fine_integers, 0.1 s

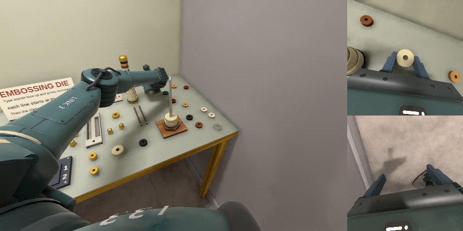R -32 -372 320, -19 -5 -98, -81 58 13, 110. L 713 413 838, 42 56 -71, 80 -61 0, 45. Base. Head 21 42. Camera 107 30 1273, 69 27 -67, 36 -93 0
-3178,-37237,31960,13597,-26168,-707,11000,71258,41251,83790,-23551,-11648,-9669,4472,0,0,0,3728,7334

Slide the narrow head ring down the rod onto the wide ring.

-3178,-37233,31934,13596,-26169,-708,11000,71259,41248,83796,-23558,-11644,-9697,3421,-21,-12,-1,3721,7309
